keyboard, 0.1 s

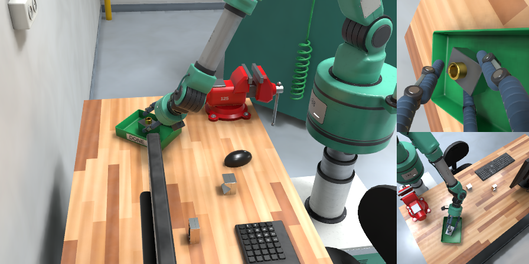R -155 848 1292, -50 68 54, 87 37 34, 59. Camera 894, 1 57 82, 100 -3 0

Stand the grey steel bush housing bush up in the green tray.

> a5 w6 x10
